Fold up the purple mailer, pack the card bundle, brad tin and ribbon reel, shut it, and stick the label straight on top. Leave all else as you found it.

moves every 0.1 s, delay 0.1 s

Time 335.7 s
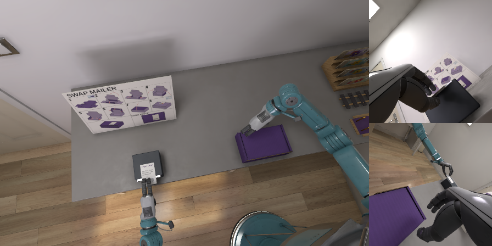C568 R572720327498600504415500448050t515514624i521579625m504579625e647703309 L459732273485547587508588453014t515468624i521438625m504439625e500721158

Lt500497500i500504500m500505500
Lt500497500i500504500m500505500
Lt500496500i500504500m500505500
Li500504500m500505500
Lt499496500i500504500m501500500
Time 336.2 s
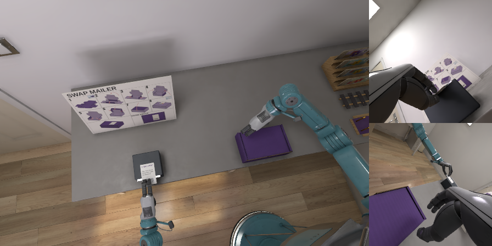C568 R572720327498600504415500448050t515514624i521579625m504579625e647703309 L459732272485547587508588453004t516464624i521444625m504446626e500721158

Lt499496500i500505500m500499499
Lt500498499i500501499m500503498
Lt501495498i500503498m500506498
Lt501491496i499506497m500506498
Lt501491497
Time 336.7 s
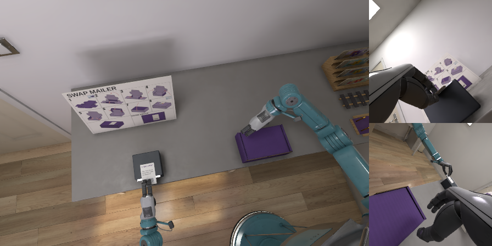C568 R572720327498600504415500448050t515514624i521579625m504579625e647703309 L459732272485547587508588454000t515462624i521446625m504446625e500721158

hold
Li500505498
hold
Lt501493498
hold
L500500500
L500496499
L500491498
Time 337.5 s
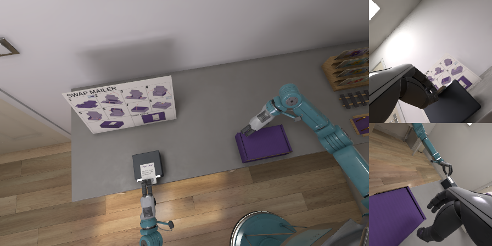C568 R572720327498600504415500448050t515514624i521579625m504579625e647703309 L459732273485547587508588454000t515460624i521447625m504447625e500721158

L500486496
L501481494
L501480493t501494498i500505498m501503499
L502479491t501496498m500501500
L502479490t501497499i500504499
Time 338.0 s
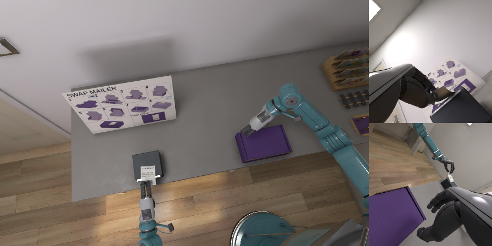C568 R572720327498600504415500448050t515514624i521579625m504579625e647703309 L459724270485547587508588453000t515458623i521448624m504450624e499717154

L502482491i499503499
L501488493
L501494496
hold
hold
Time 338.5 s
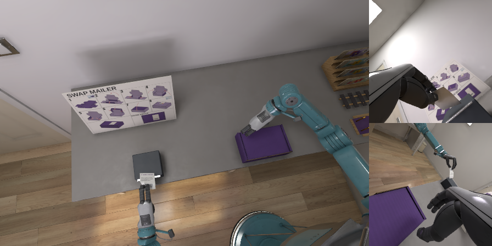C568 R572720327498600504415500448050t515514624i521579625m504579625e647703309 L460717266485547587508588453000t515459623i521448625m504450624e498712149

hold
R501500500500501500500t500506500i500495500m500494500 L508498504501500499500
R502500501500502500500t500511500i500489500m500489500 L518495509
R504500501500503500500t500512500i500488500m500488500 L532491516500501498500
R506500501500504500500t500501500i500499500m500499500 L543487522500501497500m500500501
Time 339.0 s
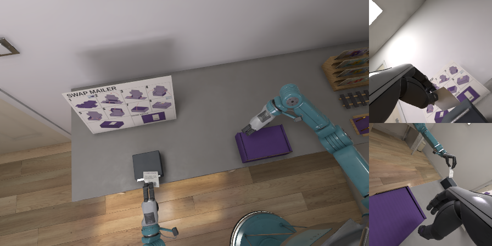C568 R573720327498600504414500450035t515521624i521572625m504571626e647703309 L465715269486547587509588454000t515459623i521448624m504450624e499713149

R508500502499506500500t501506499i500496499m500498499 L551485525500501496500
R509500503499508500500t500502500i500497500m500497500 L554485527500501496500t501495498i500504498
R511500503499509500500t500503500 L555485527501501496500t501494498i500505498m501501499
R512500503499510500500t499500500i500501500m500499500 L555484527501501496500m501502499
R514500503499511500500t500508499i500495499m500497499 L555486527501501496500t502493498
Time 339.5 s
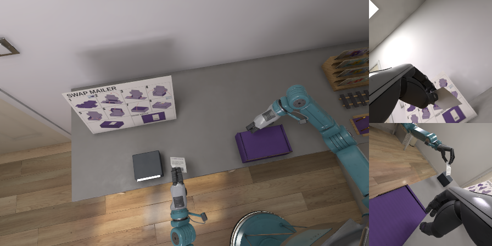C568 R577720328498600503408500460025t515526624i521566625m504566625e653705310 L491708281490547587514588454000t515459623i521448624m504449625e503727159

R515499504499512499500t500501500i500499500m500499500 L556490528500501496500
R516499504499513499500t500502500i500498500m500498500 L556498528500501496500t501495498
R515500504499513500500t500498501i500501501m500501501 L556504528501501496500t501497499i500504499m500501499
R514500503499512500500m500501500 L556510528501501496500
R513500503499510500500 L556513528500500496500t501496499e545522536
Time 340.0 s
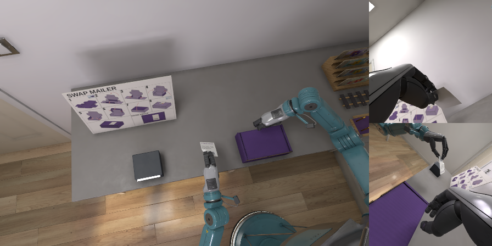C568 R586719330499600502401500484021t515529624i521565625m504565626e663708310 L524705297496547588520587455000t516459623i521449625m504450625e517743182

R512500503499509500500 L555515528500500496500e544516531
R510500502499508500500 L555514527500501496500e535509527
R508500502499507500500 L553514526500501496500e531505525
R506499502499505500500 L548512524500501497500e534505522
R505500502500504499500 L537510518500501498500e532505515
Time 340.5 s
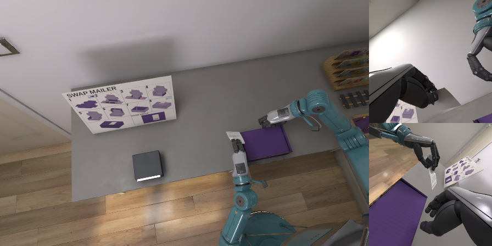C568 R591719331500600500400500500022t515528625i521565626m504566625e670709310 L554712311500547588526585454000t516459624i522449625m504449625e539751199

R503500501 L524506511500501498500e523503509
R501500500500501500500 L511503505e511501504
L503501502e503500501
hold
L500500500
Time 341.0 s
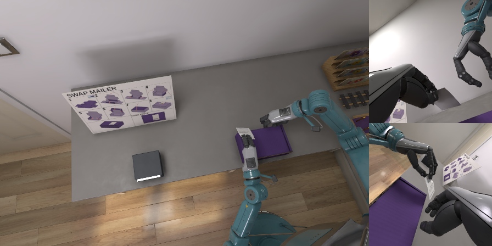C568 R592719332500600500400500503022t515528625i521565626m504566625e671709310 L563715315502547588528584454000t516459624i522449625m504449625e550752203

hold
B497494503
B491483509
B484471516
B479462521
B475454525
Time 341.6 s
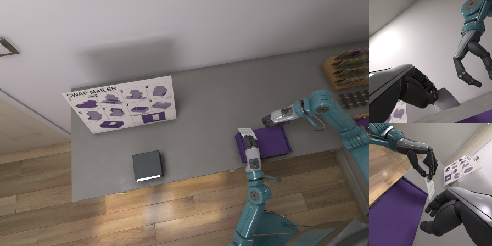C568 R596719331500600500400500500022t515528625i521565626m504566625e676709311 L567715314500547588529584455000t516459624i522449625m504449625e557752202

B473449528
R501500500 B472446529
B472446529
B474450527
B477456524
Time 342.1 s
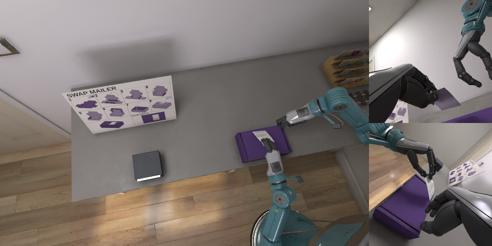C568 R610719331500600500400500491022t515528625i521565626m504566625e693709320 L583715311491547588533584458000t516459624i522449625m504449625e586752198

B481464520
B486474515
B492485509
hold
hold
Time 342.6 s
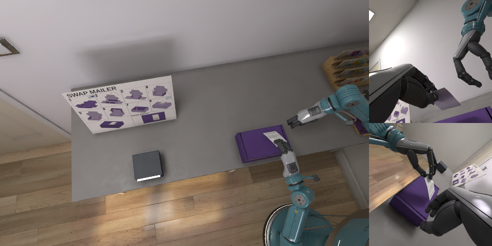C568 R622719332500600500402500483022t515528625i521565626m504566625e703709326 L596715310484547587536584461000t516459624i522449625m504449625e605752197

hold
hold
Lt502495498i499504498m500501500
hold
hold
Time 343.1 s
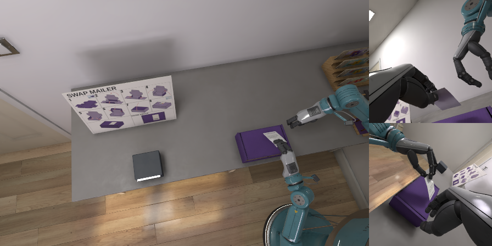C568 R621719332500600500402500483022t515528625i521565626m504566625e703709326 L596715310484547587536584461000t516459623i521449625m504449625e605752197

R499501500 L499503502501500499500
R498501499 L498508503503501498500
R496502499 L496512504504501497500
R495503499 L495515505504501497500
R493504499 L497515504503501497500
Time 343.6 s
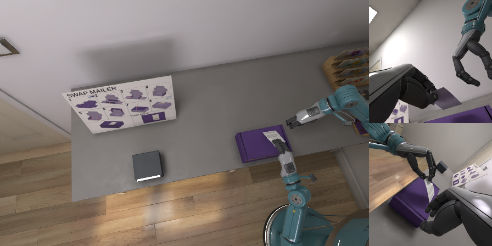C568 R621720331500600500402500483022t515528625i521565626m504566625e702709326 L595717311486545588538585462000t516459623i521449624m504449625e608753196

R493504498 L499513501e504503495
R492504498 L500512498e500502493
R492505498 L501512497e500503492
R493504499 L501511496e502504492
R494503499 L501510495e504504492
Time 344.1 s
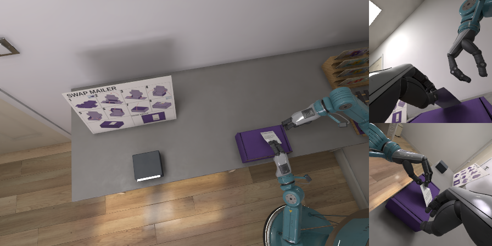C568 R617722330500600500402500483022t515528625i521565626m504566625e699710325 L594725312488543590540585465000t516459623i521449624m504450625e610755194

R495502499500499500500 L501508496e505503494
R497502499 L500506497e504502496
Le502501498
hold
L500500500
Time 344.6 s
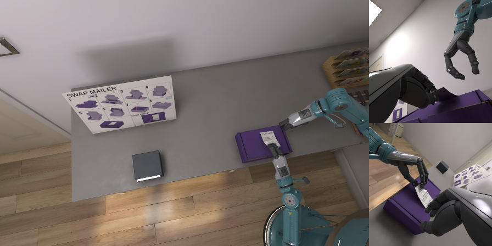C568 R614723330500600500402500482022t515528625i521565626m504566625e698710325 L595728310488543590540585465000t516459623i521449624m504450625e612756191

hold
L501500500
L503500501500497500500e509502503
L504500501500494500500e517502505
L503500500500495500500e513501503
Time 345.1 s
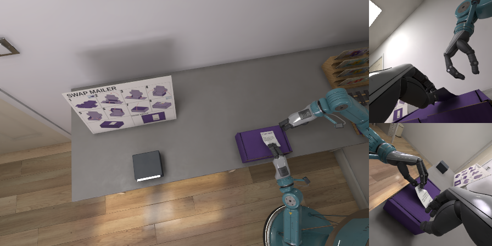C568 R615723330500600500402500482022t515528625i521565626m504566625e698710325 L595728310487543589540585465000t516459623i521449624m504449625e613757191

hold
L500500500
hold
R498500500
R489500498
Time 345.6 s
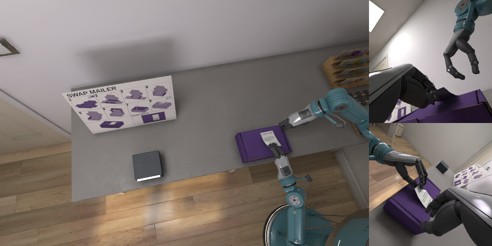C568 R615723330500600500402500482022t515528625i521565626m504566625e698710325 L596728310483543589542585467000t516459623i521449624m504450625e617757192

R478501495500501500500
R464503492
R457506490
R465513490
R478521492
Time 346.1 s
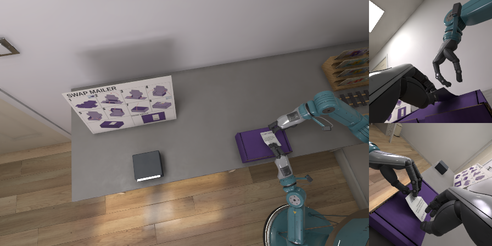C568 R603724328500600499402500483022t515528625i521565626m504566625e685709321 L596728310483543589542585468000t516459623i521449624m504450625e617757192

R490522495
R497518497
R500513499
R501511500
R501512500 Lm500502499
